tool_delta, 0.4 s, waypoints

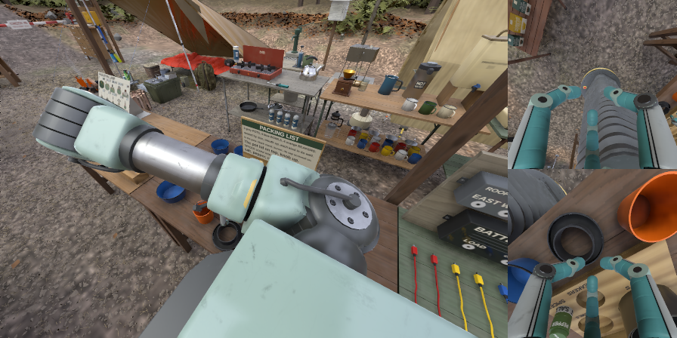R -99 588 331, 0 100 0, 8 0 100, 27, tips 0 -22 147, 19 11 146, -19 11 146. L -450 290 -195, 0 100 0, -48 0 88, 40, tips 0 28 147, 24 -14 147, -24 -14 147. Base. Head -59 45. Camera 673, 0 71 71, 100 0 0

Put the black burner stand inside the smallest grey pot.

R500500554500501500501t500500500i500500500m500500500 L500500500500500500501t500500500i500499501m500500500 B500500500
